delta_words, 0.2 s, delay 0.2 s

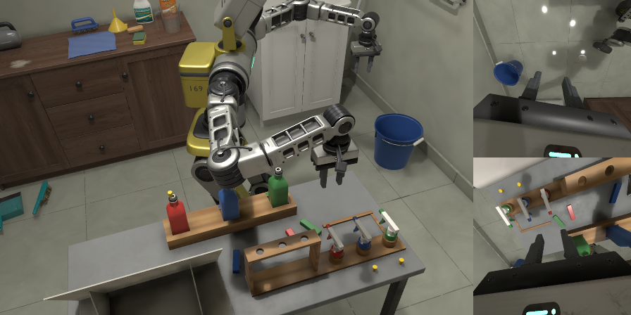R 207 819 798, 1 100 0, -98 1 -20, 34. L 469 919 1536, 0 100 0, -100 0 -4, 42. Base. Camera 1101, -4 67 74, 100 6 0

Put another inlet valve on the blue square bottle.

R right 0 L right 1 down 1 near 1 tipaway 0 B506500448
